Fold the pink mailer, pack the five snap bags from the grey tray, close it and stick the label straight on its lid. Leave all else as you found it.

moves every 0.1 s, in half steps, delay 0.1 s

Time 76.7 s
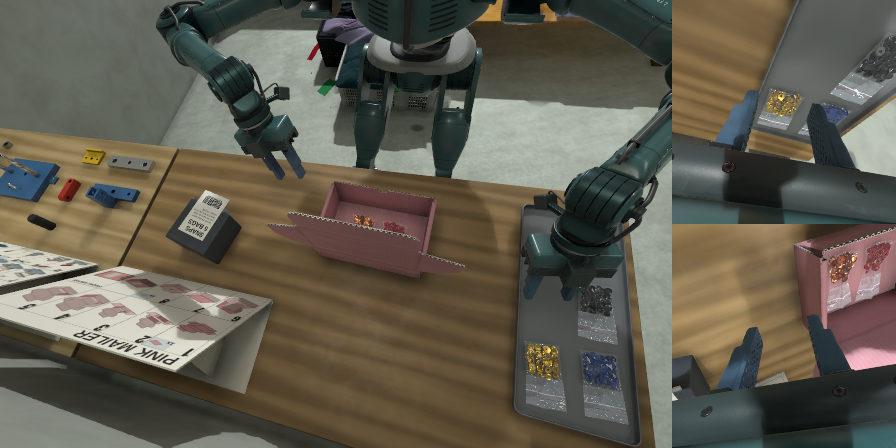C564 R454643346523593471593470478044e397604423 L568651279499594465600499494048e621602352

L572518387490490499500
L562518400491490501500
L550514416491492501500
L543510428493492500500
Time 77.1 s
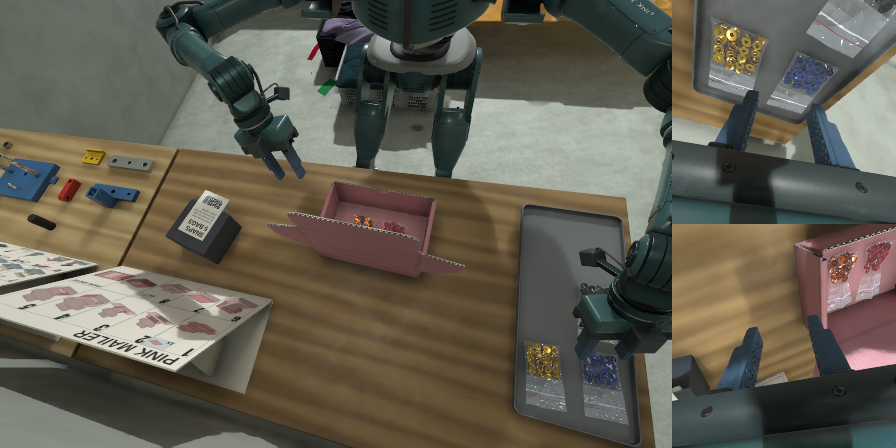C564 R454643346523593471593470478044e397604423 L583656256501592460600499501048e613603347

L528506453
L508502482497498499500
L498500497
hold
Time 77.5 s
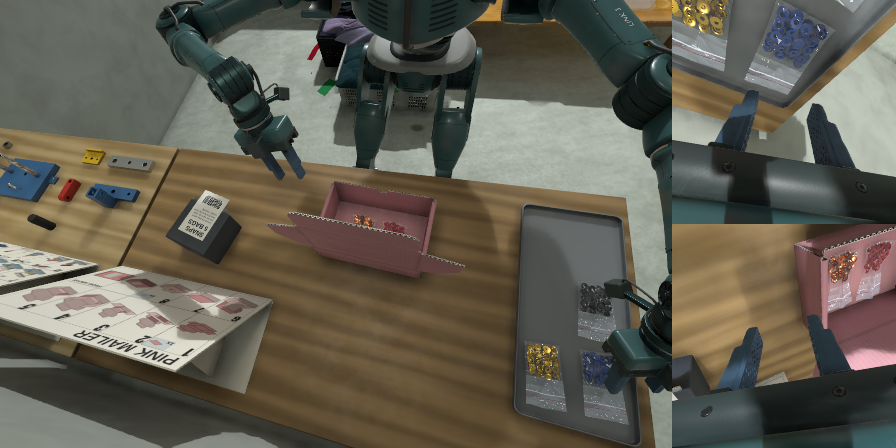C564 R454643346523593471593470478044e397604423 L589658247502591458600500505048e603604343

L497504499
L496532498497500499500
L497566495
L498572497497500499500
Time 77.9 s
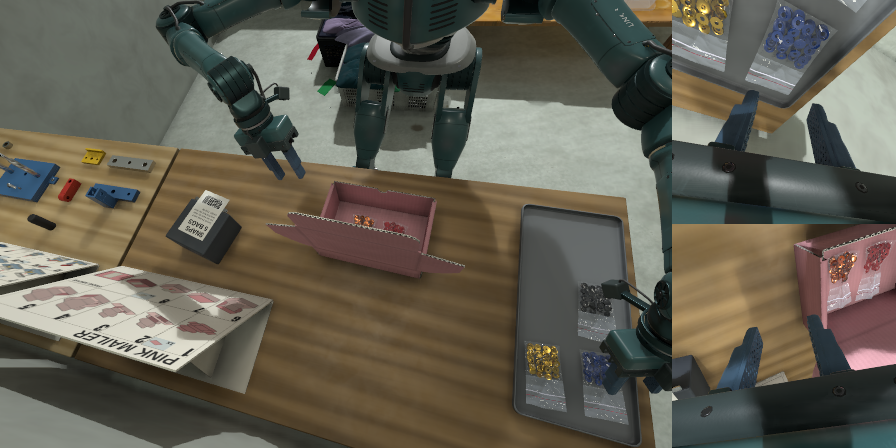C564 R454642346523593471593470478044e397604423 L589660246503590457600499505048e602606344

L499552498497500499460
L500532500500502500460
L500522500500502500460
L500512500500500500466
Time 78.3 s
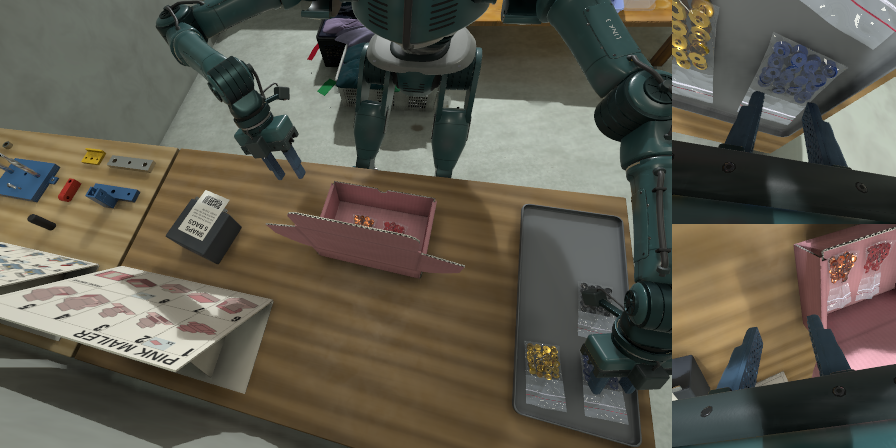C564 R454642346523593471593470478044e397604423 L589672246503590456600499504033e599611343

hold
hold
hold
hold
